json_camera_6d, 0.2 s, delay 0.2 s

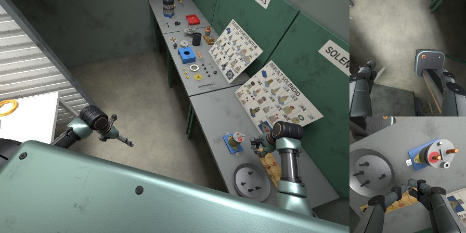R 417 168 740, 0 48 88, 6 -87 48, 2, tips 0 -10 146, 12 9 147, -12 9 147. L -288 122 717, 0 50 87, 97 21 -12, 126, tips 0 75 145, 12 -74 147, -12 -74 147. Base. Camera 1660, 0 -50 -86
{"right": {"position": [0.417, 0.168, 0.740], "rotation": [-0.998, -0.047, 0.029, 0.055, -0.875, 0.481], "gripper": 0.002, "thumb": [0.000, -0.010, 0.146], "index": [0.012, 0.009, 0.147], "middle": [-0.012, 0.009, 0.147]}, "left": {"position": [-0.288, 0.122, 0.717], "rotation": [0.245, -0.838, 0.487, 0.969, 0.213, -0.122], "gripper": 0.126, "thumb": [0.000, 0.075, 0.145], "index": [0.012, -0.074, 0.147], "middle": [-0.012, -0.074, 0.147]}, "base": [0.000, 0.000, 0.000]}

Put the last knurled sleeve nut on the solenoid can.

{"right": {"position": [0.354, 0.101, 0.734], "rotation": [-0.898, 0.382, -0.220, -0.440, -0.790, 0.427], "gripper": 0.000, "thumb": [0.000, -0.006, 0.145], "index": [0.012, 0.006, 0.146], "middle": [-0.012, 0.007, 0.146]}, "left": {"position": [-0.288, 0.122, 0.717], "rotation": [0.245, -0.839, 0.486, 0.969, 0.213, -0.122], "gripper": 0.126, "thumb": [0.000, 0.075, 0.145], "index": [0.012, -0.074, 0.147], "middle": [-0.012, -0.074, 0.147]}, "base": [0.000, 0.000, 0.000]}
